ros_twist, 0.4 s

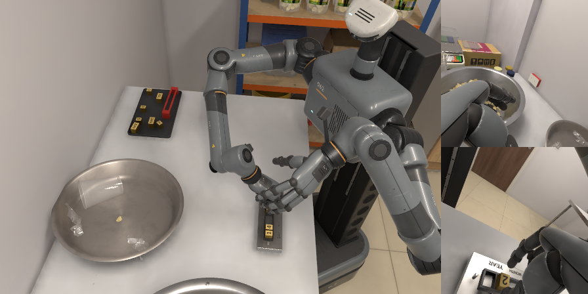R 365 84 78, -3 2 -100, -69 73 4, 16, tips 17 24 124, 25 69 125, 6 44 74, -13 40 66. L 479 221 417, 53 -57 -62, -70 -71 6, 96, tips 17 13 122, 29 -106 123, 6 -107 125, -18 -107 121. Base. Camera 815 662 1109, -29 -62 -73, -91 41 1

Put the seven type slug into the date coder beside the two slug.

right_twist: {linear: {x: 0.051, y: -0.136, z: 0.040}, angular: {x: -0.05, y: 0.02, z: 0.62}}
right_gripper: {position: 0.016}
right_thumb: {thumb_x: 0.000, thumb_y: 0.000, thumb_z: 0.000}
right_index: {index_x: 0.000, index_y: 0.000, index_z: 0.000}
right_middle: {middle_x: 0.000, middle_y: 0.000, middle_z: 0.000}
right_ring: {ring_x: 0.000, ring_y: 0.000, ring_z: 0.000}
left_twist: {linear: {x: 0.000, y: 0.000, z: 0.000}, angular: {x: 0.00, y: 0.00, z: 0.00}}
left_gripper: {position: 0.096}
left_thumb: {thumb_x: 0.000, thumb_y: 0.000, thumb_z: 0.000}
left_index: {index_x: 0.000, index_y: 0.000, index_z: 0.000}
left_middle: {middle_x: 0.000, middle_y: 0.000, middle_z: 0.000}
left_ring: {ring_x: 0.000, ring_y: 0.000, ring_z: 0.000}
cmd_vel: {linear: {x: 0.000, y: 0.000}, angular: {z: 0.000}}
